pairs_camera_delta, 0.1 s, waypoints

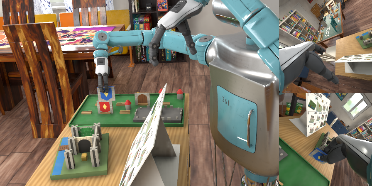R -146 -16 1467, 8 94 34, -6 35 -94, 2, tips 14 36 125, 21 52 126, 4 54 125. L 87 -97 861, 8 91 40, 89 -24 38, 96, tips 15 12 123, 21 -106 124, 4 -106 125. Base. Camera 734, -8 -91 -40

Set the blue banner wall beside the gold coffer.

R: position x=-20 y=+39 z=-86 rotation rx=+0.1 ry=+0.5 rz=+0.1 grip=-2 thumb thumb_x=+2 thumb_y=+13 thumb_z=-4 index index_x=-1 index_y=-10 index_z=-4 middle middle_x=+0 middle_y=-3 middle_z=-2 | L: position x=+0 y=+0 z=+0 rotation rx=+0.0 ry=+0.0 rz=+0.1 | base forward=+0 left=+0 turn_left=+0.0
